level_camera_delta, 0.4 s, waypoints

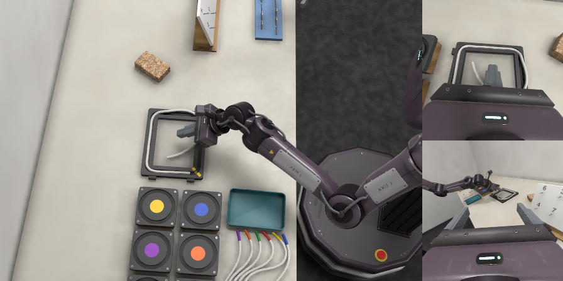R 260 1246 1085, -53 15 -83, -82 17 55, 110. L -37 1405 708, -74 67 7, 9 0 100, 0. Camera 1467, 3 90 44, 100 -3 0

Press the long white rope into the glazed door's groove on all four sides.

R500500500500500500500 L484509569501531503501
